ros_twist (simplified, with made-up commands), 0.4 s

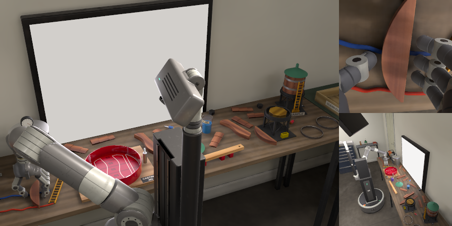R 353 -521 29, -4 0 -100, -99 13 4, 55, tips 0 -40 175, 30 38 178, 0 38 178, -30 38 178. Base. Camera 352 933 1226, -35 -78 -51, -91 40 1

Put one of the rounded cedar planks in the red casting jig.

twist: {linear: {x: 0.000, y: 0.000, z: 0.000}, angular: {x: 0.00, y: 0.00, z: 0.00}}
gripper: {position: 0.023}
thumb: {thumb_x: 0.000, thumb_y: 0.038, thumb_z: -0.005}
index: {index_x: 0.000, index_y: -0.027, index_z: -0.003}
middle: {middle_x: 0.000, middle_y: -0.027, middle_z: -0.003}
ring: {ring_x: 0.000, ring_y: -0.027, ring_z: -0.003}
cmd_vel: {linear: {x: 0.000, y: 0.000}, angular: {z: 0.000}}
